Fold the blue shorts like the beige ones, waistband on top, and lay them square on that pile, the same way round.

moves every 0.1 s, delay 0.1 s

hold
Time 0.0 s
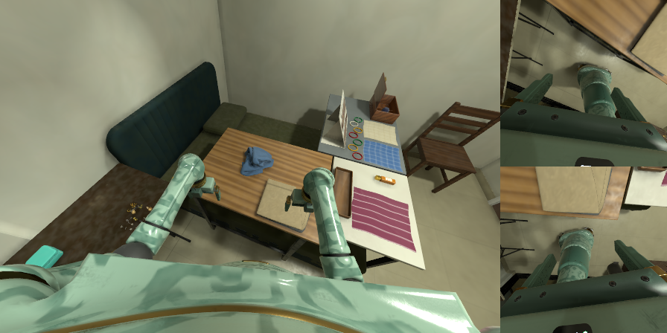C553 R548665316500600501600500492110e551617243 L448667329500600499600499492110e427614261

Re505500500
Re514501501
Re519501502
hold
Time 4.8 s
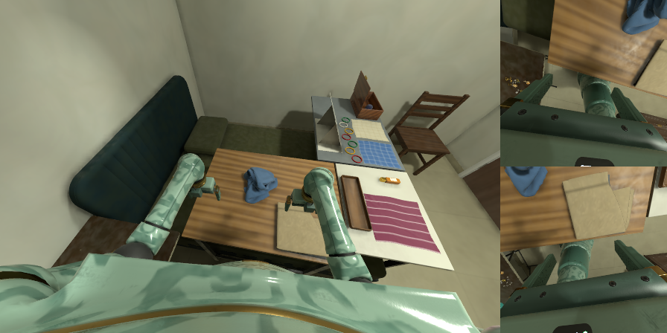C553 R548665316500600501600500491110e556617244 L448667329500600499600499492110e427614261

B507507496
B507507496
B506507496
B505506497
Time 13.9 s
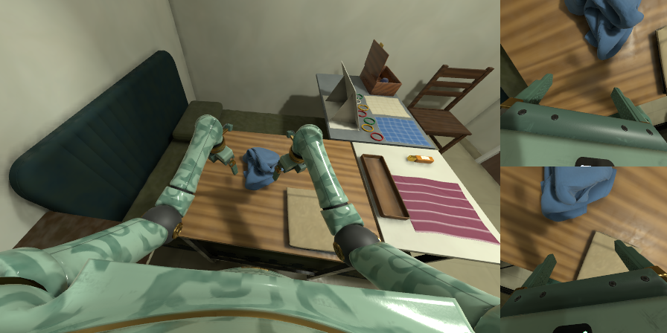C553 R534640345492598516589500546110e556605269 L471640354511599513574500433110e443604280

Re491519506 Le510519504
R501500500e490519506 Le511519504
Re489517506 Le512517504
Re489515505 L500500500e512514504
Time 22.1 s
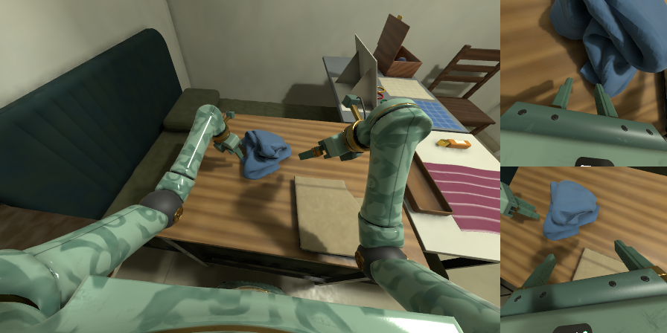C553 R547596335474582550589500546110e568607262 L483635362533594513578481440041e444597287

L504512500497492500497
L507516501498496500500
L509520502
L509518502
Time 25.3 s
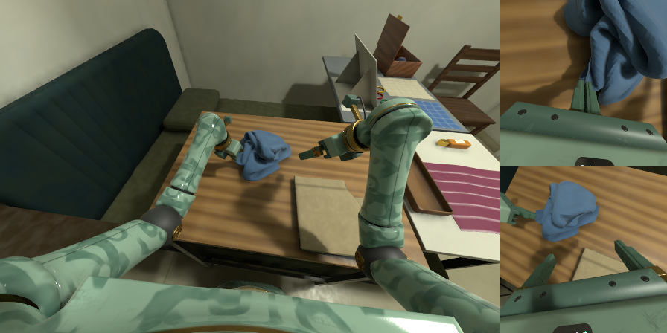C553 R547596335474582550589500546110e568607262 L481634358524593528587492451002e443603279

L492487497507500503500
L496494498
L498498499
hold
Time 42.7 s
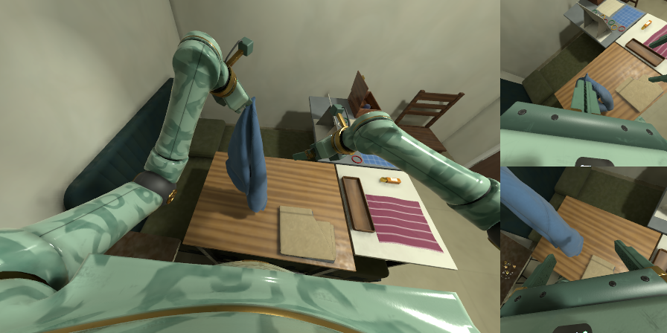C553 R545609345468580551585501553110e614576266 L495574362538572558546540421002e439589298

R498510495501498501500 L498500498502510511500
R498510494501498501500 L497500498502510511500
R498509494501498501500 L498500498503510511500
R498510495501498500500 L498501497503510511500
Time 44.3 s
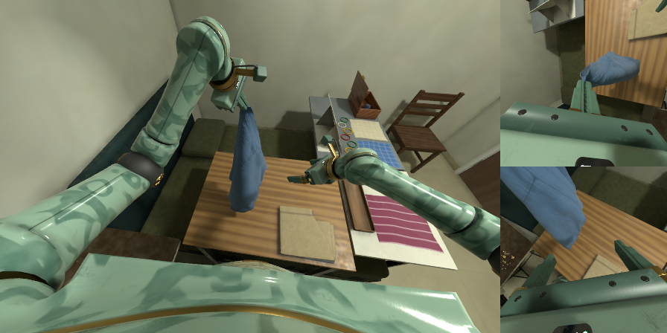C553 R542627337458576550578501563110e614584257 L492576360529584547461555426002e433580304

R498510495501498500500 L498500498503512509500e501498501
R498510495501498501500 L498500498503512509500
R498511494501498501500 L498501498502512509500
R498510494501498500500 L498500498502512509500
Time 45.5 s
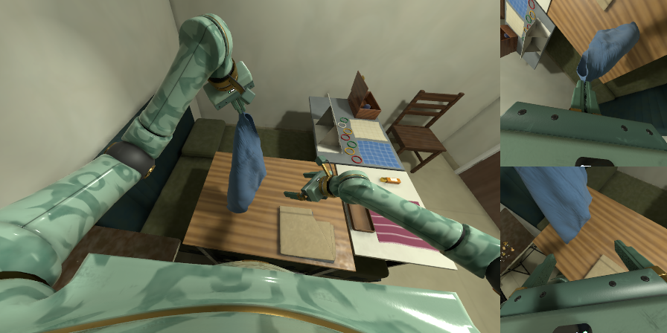C553 R540641331452573549572501569110e614588252 L490579358523589540414538466002e429575306

R497510494501498501500 L498499498502513508500
R498510495501498500500 L498500498502513508500e496494503
R498510495501498500500 L498501497501513507500e491492503
R498510495501498501500 L498501498501514507500
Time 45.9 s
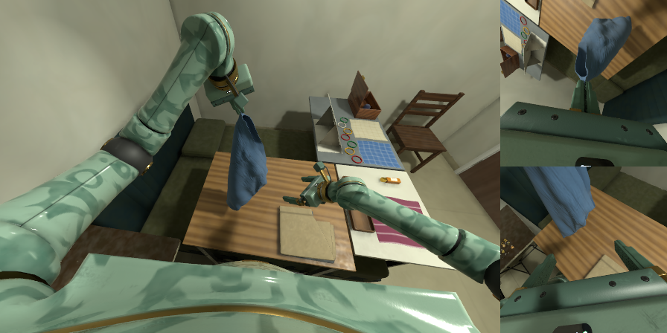C553 R539645329450572548570500572110e613589250 L489579358521591537405528485002e429573307

R498510495501498501500 L498500498501513506500
R498509495 L499500498502511506500
R499507496500499500500 L499499498502509505500
R499505496500499500500 L499499498501507504500
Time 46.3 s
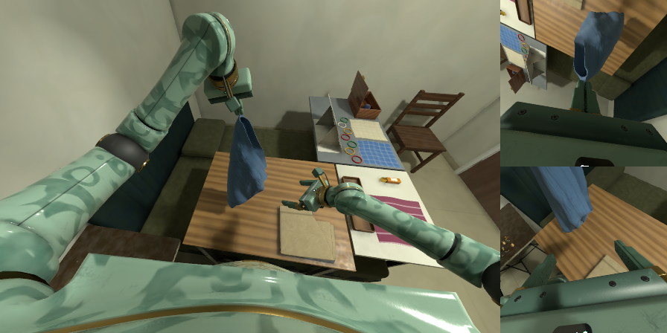C553 R538649327448571548568500573110e612590249 L488580357519592535402519503002e427571308

R499502498
hold
hold
hold
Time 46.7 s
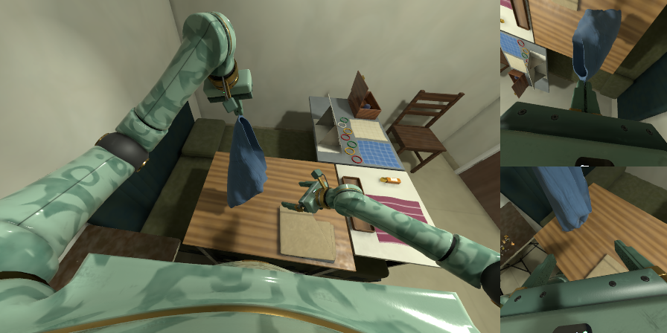C553 R538650327448571548567500574110e612591249 L488580357518592535402516507002e427571308

hold
hold
R500499499
L500498499
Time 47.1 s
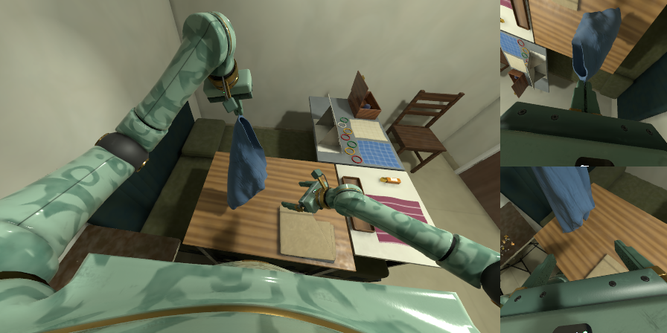C553 R538650327448571548567500574110e612591249 L488580357518592535402517507002e427571308

hold
hold
hold
hold
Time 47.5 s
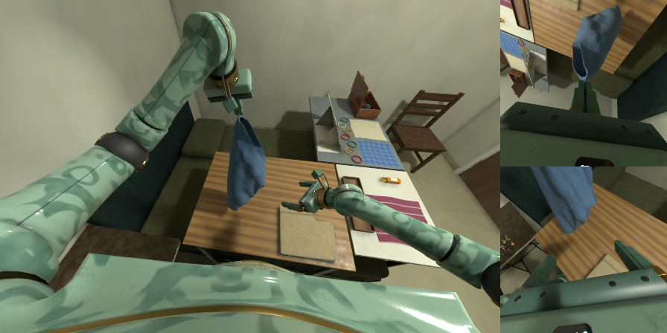C553 R538650327448571548568500574110e612591249 L488579357518592535402517507002e427571308

hold
hold
hold
hold
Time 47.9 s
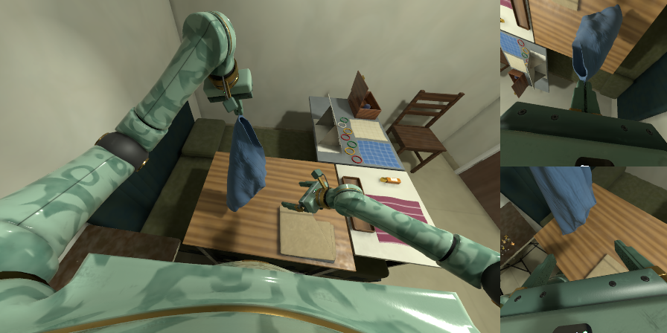C553 R538650327448571548568500574110e612591249 L488579357518592535402517507002e427571308

hold
hold
hold
hold
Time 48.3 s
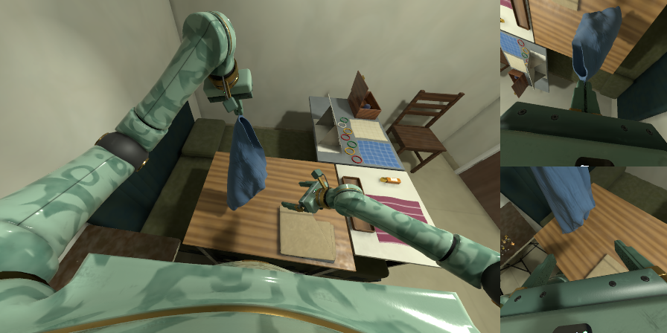C553 R538650327448571548568500574110e612591249 L488579357518592535402517507002e427571308

hold
hold
hold
hold
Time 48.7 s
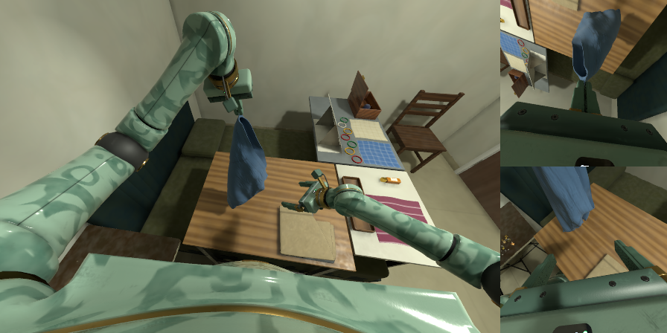C553 R538650327448571548568500574110e612591249 L488579357518592535402517507002e427571308

hold
hold
hold
R499499499501499501500 L500499499501503501500
R498499499501498501495 L500498499501506502500e497497501
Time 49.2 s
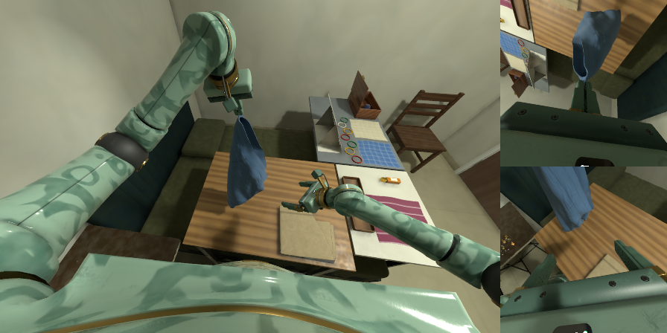C553 R538650327448571548567500574110e612591249 L488579357518592535402516507002e427571308

R498499499501497501500 L500498499502508503500
R497499499501497502493 L499497499503510504500
R497499498501497503500 L499498499503511504500
R496499498501496503496 L500497499503512504500
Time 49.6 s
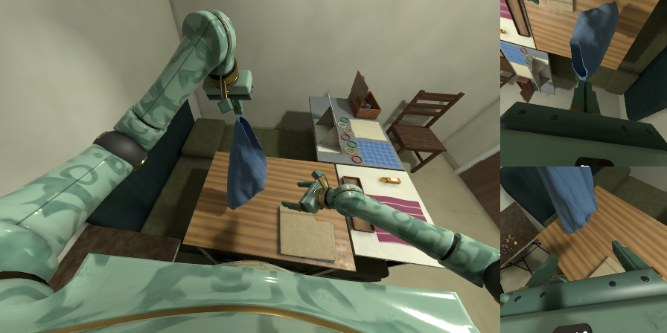C553 R537650326443568546564501577102e613590250 L488579357518592535403510523002e427570308

R496499498502496502500 L500497499503513505500
R496499498502496502497 L500497499503513505500e498497501
R496499499502496503500 L500498499503512505500
R496499499501496503496 L499498499503512505500
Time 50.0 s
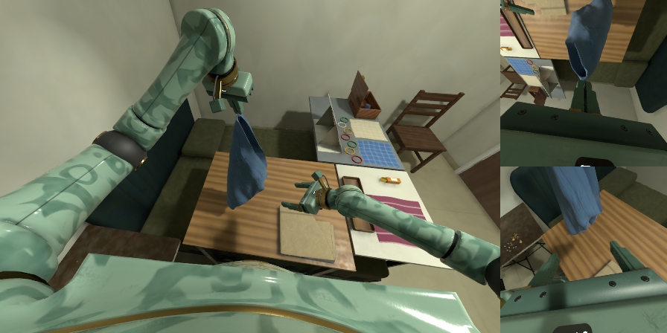C553 R535650326439565545560501580095e613589251 L488578357518592536408503539002e427570308

R496499498501496502500 L500497500503513504500
R496499498502496502497 L500497500503513504500
R497499498502496503500 L500497499503512505500e497496501
R497499498501496503496 L500497499503512505500e494493502
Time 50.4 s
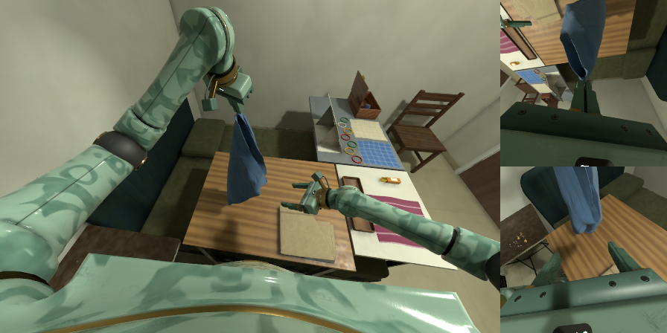C553 R533650325434562543555501584088e614587252 L488578357519591536417496555002e427570308

R496498499501496503500 L499497499503513505500
R495499498502496502496 L499497499503513504500
R496499498502496502500 L500497499503512504500
R497499498501496503497 L500498499503512505500
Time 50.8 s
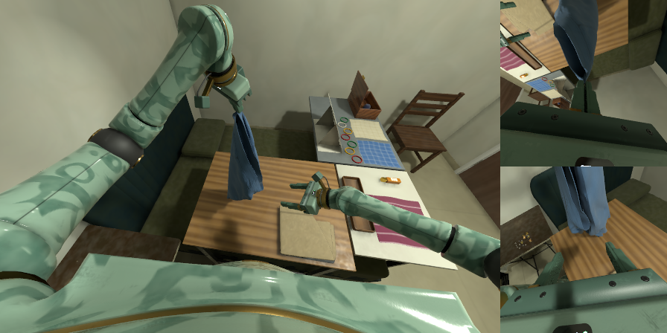C553 R532649325430559540550501587080e614587254 L488577357520591537429487569002e425569308

R497499498501496503500 L500497499503513505500
R496499498502496503496 L500497499503513505500
R496499498502496502500 L500497499503512505500
R497498498502496502496 L500497499503512505500
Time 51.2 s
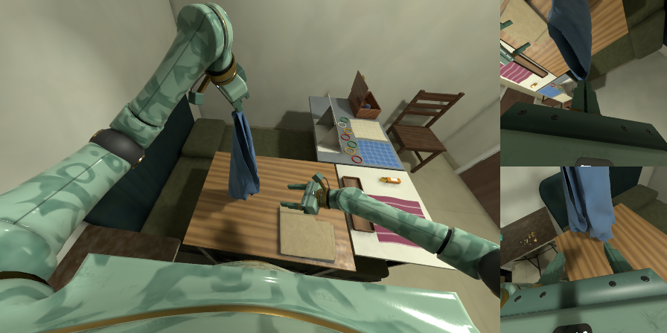C553 R530649324424554536544501590073e612589252 L488576357519591537446478582002e426569308

R497498499502496503500 L500497499503513504500
R496499499502496503497 L500498499503513504500
R496499498501496503500 L500498499503512505500
R497499498501496503497 L500497500503512505500
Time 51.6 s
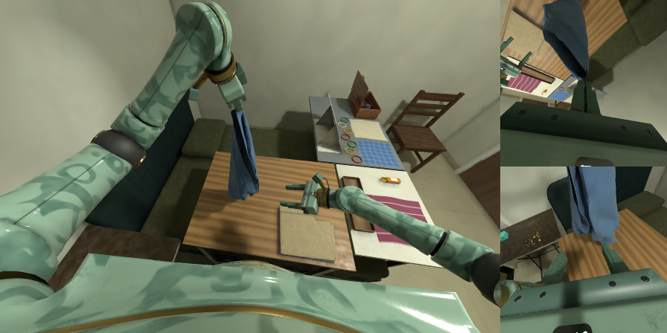C553 R529649324421551533539501592066e610592251 L488576357521591537462473588002e426569308

R497499498501496502500 L500497500503512505500
R497499499502497502500 L500498499502511504500e504503499
R498499499501498502500 L500498499502508503500
R498499498501498501500 L500498499502506502500
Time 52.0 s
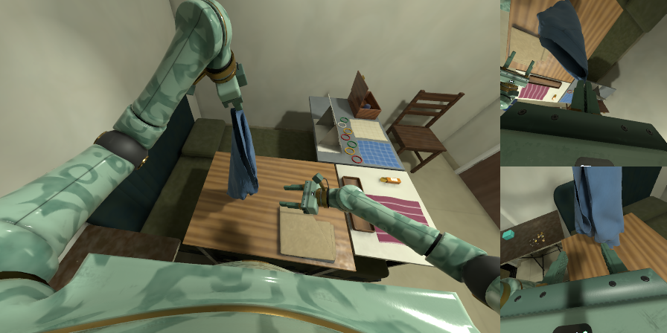C553 R528649324417548530534500594063e608594251 L488575357521591537479468592002e427570308

hold
R499500499500500500497
R500500500500500500497
hold
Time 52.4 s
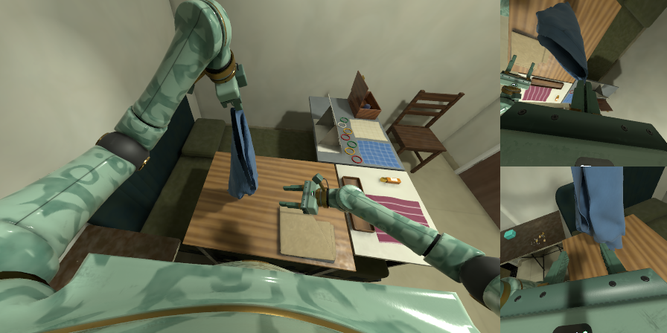C553 R528648324417547529533500594060e608594251 L488575357521590537483466592002e428571308

hold
hold
hold
hold
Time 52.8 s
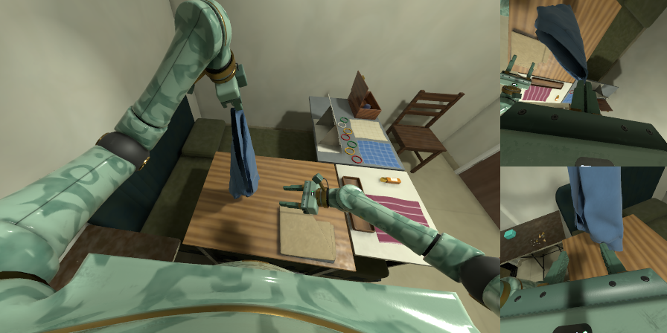C553 R528649324417547529533500594060e608594251 L488575357521590537483466592002e428571308

L499499499500501500500
hold
hold
hold
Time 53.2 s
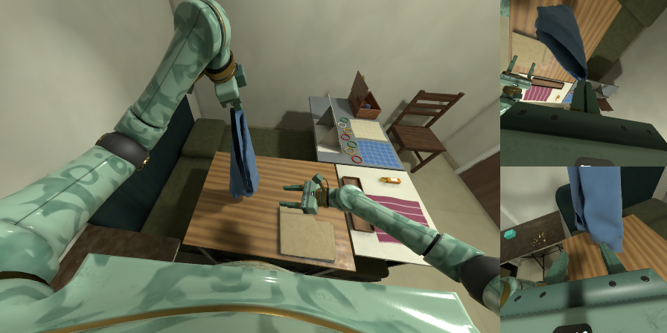C553 R528648324417547529533500594060e608594251 L488575357521591537483466593002e428571308

hold
hold
hold
hold
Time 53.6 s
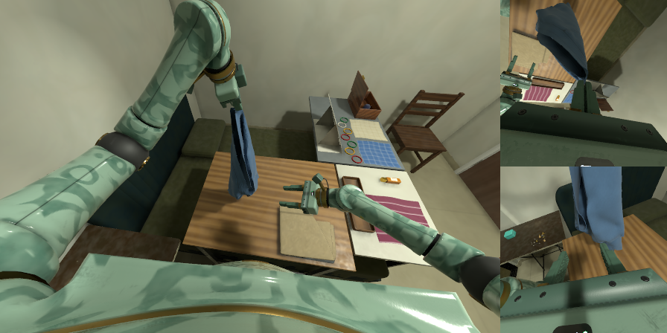C553 R528649324417547529533500594060e608594251 L488575357521591537483466593002e428571308

hold
hold
hold
hold
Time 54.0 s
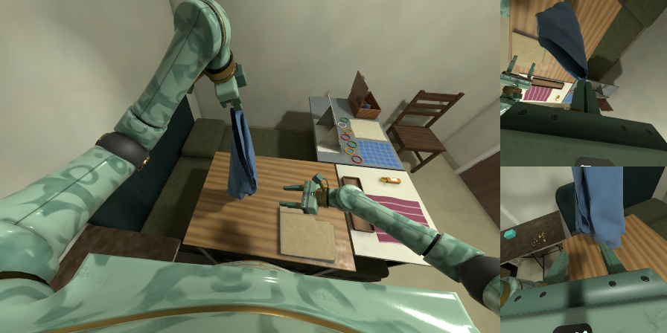C553 R528649324417547529533500594060e608594251 L488575357521591537483466593002e428571308

hold
hold
hold
hold
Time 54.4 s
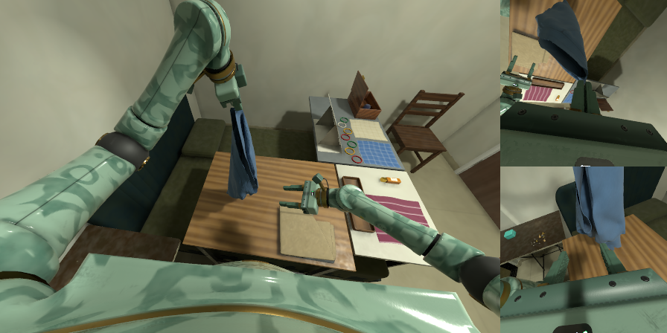C553 R528649324417547529533500594060e608594251 L488575357521591537483466593002e428571308

hold
hold
hold
hold
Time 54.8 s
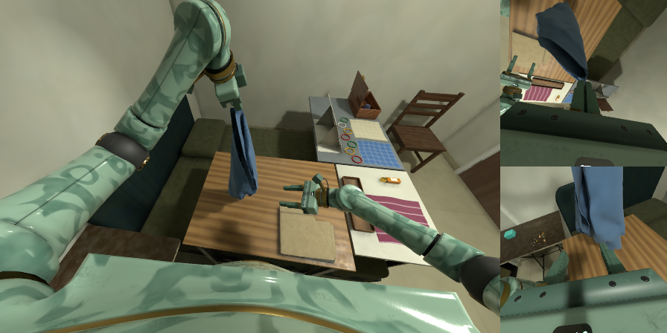C553 R528649324417547529533500594060e608594251 L488575357521591537483466593002e428571308

hold
hold
hold
hold
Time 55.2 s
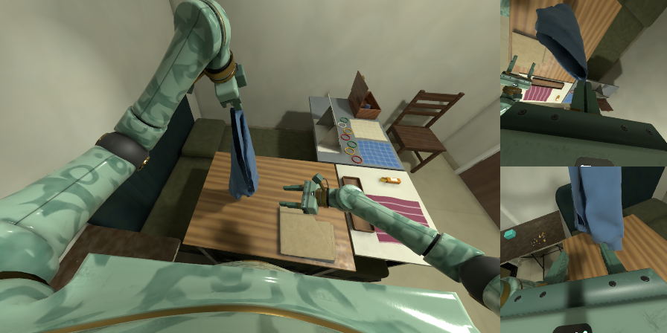C553 R528649324417547529533500594060e608594251 L488575357521591537483466593002e428571308

hold
hold
hold
hold
hold
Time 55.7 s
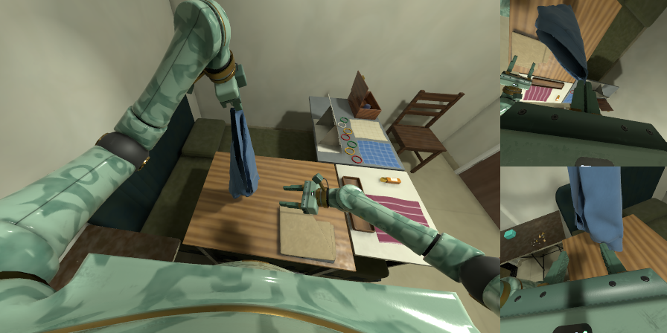C553 R528649324417547529533500594060e608594251 L488575357521591537483466593002e428571308

hold
hold
hold
hold
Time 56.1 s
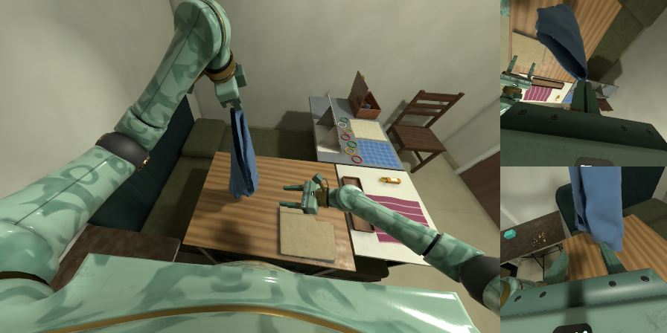C553 R528649324417547529533500594060e608594251 L488575357521591537483466593002e428571308

hold
hold
hold
hold
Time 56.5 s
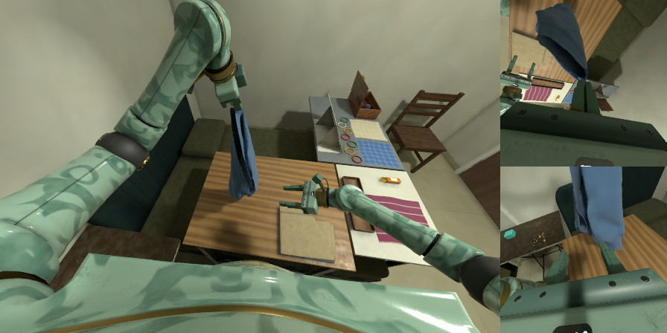C553 R528649324417547529533500594060e608594251 L488575357521591537483466593002e428571308

hold
hold
hold
hold
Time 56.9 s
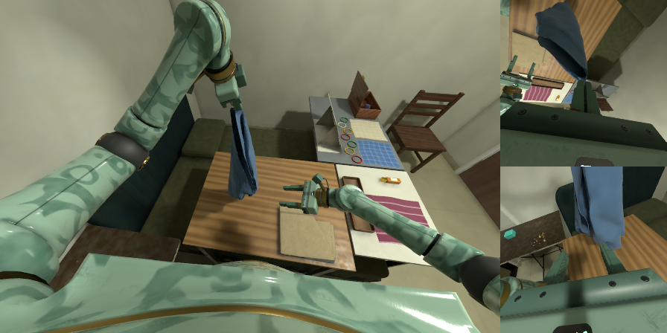C553 R528649324417547529533500594060e608594251 L488575357521591537483466593002e428571308

hold
hold
hold
hold
hold
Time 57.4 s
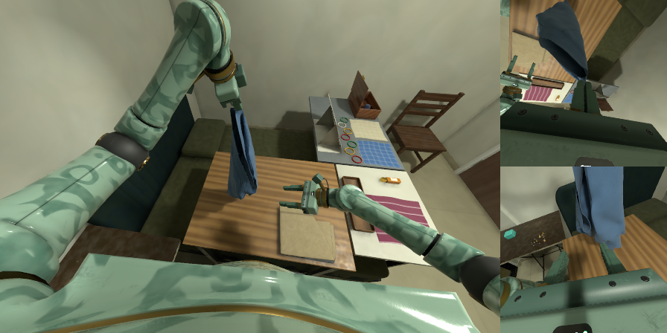C553 R528649324417547529533500594060e608594251 L488575357521591537483466593002e428571308

hold
hold
hold
hold
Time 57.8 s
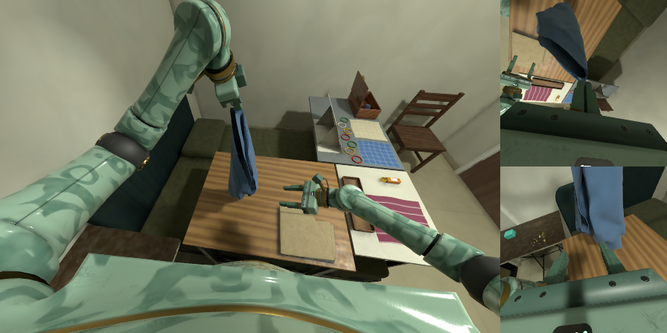C553 R528649324417547529533500594060e608594251 L488575357521591537483466593002e428571308

hold
hold
hold
hold
